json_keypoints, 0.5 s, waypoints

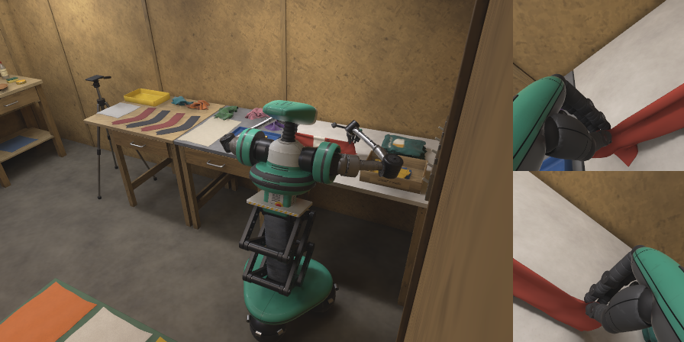R 594 -178 110, 24 9 -97, 97 5 25, 0, tips 15 39 124, 22 49 125, 4 50 125, -12 47 122, -28 49 109. L 591 174 110, 24 -8 -97, -97 5 -24, 0, tips 15 -39 125, 20 -52 126, 5 -50 124, -12 -47 121, -28 -49 110. Base. Camera -1386 -656 1164, 74 42 -53, 46 -88 -5
{"right": {"points": [564.6, -189.5, 226.0, 584.0, -178.8, 107.6, 603.4, -177.8, 112.5], "thumb": [14.7, 38.6, 124.4], "index": [22.2, 48.8, 125.2], "middle": [4.5, 50.2, 124.6], "ring": [-12.4, 47.4, 122.1], "little": [-28.0, 48.5, 109.5]}, "left": {"points": [562.8, 183.2, 225.8, 581.7, 174.0, 107.2, 601.0, 173.1, 112.0], "thumb": [15.3, -39.1, 124.7], "index": [19.7, -51.6, 125.9], "middle": [4.9, -49.8, 124.2], "ring": [-12.3, -46.9, 121.2], "little": [-27.6, -48.6, 109.5]}, "base": [0.0, 0.0, 0.000]}

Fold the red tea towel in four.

{"right": {"points": [516.3, -189.4, 179.4, 536.6, -179.1, 61.2, 556.0, -178.3, 66.3], "thumb": [18.9, 70.0, 109.2], "index": [18.3, 30.0, 115.9], "middle": [4.8, 43.1, 120.9], "ring": [-12.4, 47.7, 122.0], "little": [-27.9, 48.5, 109.5]}, "left": {"points": [513.2, 183.3, 179.3, 533.6, 173.8, 61.0, 552.9, 172.9, 66.1], "thumb": [18.9, -71.3, 108.2], "index": [19.5, -32.0, 116.8], "middle": [5.2, -43.7, 120.5], "ring": [-12.3, -47.2, 121.2], "little": [-27.8, -49.0, 109.5]}}
